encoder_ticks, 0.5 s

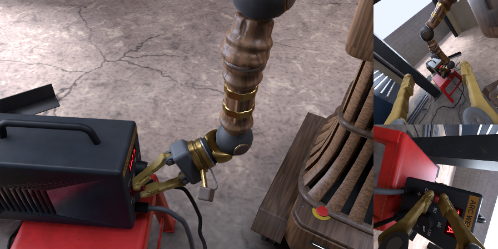R joints 83 6 -1 86 35 68 -76, 496 -415 413, 67 -62 -41, 19 -39 90, 11. L joints 121 39 20 121 59 -53 -8, 361 74 718, 0 -100 -7, -91 3 -41, 100. Torso joints 103. Camera 818 -117 1000, -62 -37 -69, -51 86 -1
2994,2117,2033,3030,2448,2819,1181,11,3422,2493,2273,3424,2724,1446,1951,100,103

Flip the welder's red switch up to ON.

3002,2111,2035,3054,2451,2836,1187,17,3421,2493,2273,3424,2724,1446,1951,100,103
